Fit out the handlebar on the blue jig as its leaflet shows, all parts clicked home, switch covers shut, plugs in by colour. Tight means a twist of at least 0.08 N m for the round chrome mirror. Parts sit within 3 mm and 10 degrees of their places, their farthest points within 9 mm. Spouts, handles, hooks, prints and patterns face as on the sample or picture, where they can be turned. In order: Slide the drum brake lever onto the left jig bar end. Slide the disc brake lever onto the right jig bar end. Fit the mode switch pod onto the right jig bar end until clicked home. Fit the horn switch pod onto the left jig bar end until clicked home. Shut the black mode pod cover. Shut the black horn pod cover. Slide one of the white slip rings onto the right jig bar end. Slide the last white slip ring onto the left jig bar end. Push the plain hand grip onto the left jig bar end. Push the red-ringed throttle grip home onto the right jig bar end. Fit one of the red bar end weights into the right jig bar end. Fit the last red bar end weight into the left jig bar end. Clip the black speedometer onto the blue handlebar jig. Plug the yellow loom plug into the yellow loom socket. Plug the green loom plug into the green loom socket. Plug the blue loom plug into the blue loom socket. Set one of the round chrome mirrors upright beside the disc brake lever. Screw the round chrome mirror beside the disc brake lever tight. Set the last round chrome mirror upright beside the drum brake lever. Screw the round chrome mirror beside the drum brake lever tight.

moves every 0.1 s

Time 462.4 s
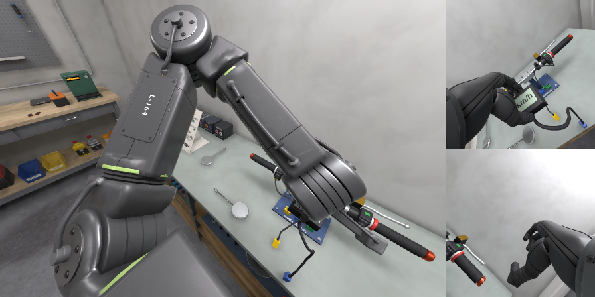C539 R627582258531577556538436567032t512509591i513569591m505536562r492534555l482532550e595546146 L550588294500600500428500430042t513488605i519434605m506434605r491464547l482465542e484513329 E543540

B498484494
L497500502
hold
hold
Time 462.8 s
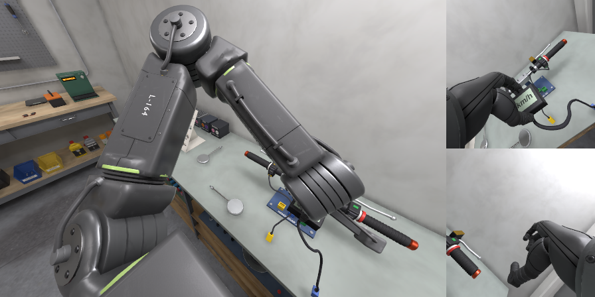C539 R627581258531577556538436567032t512509591i513569591m505536562r492534555l482532550e595546146 L550588294500600500428500430042t513488605i519434605m506434605r491464547l482465542e484513329 E543540

L498499500 B500499500
hold
hold
hold
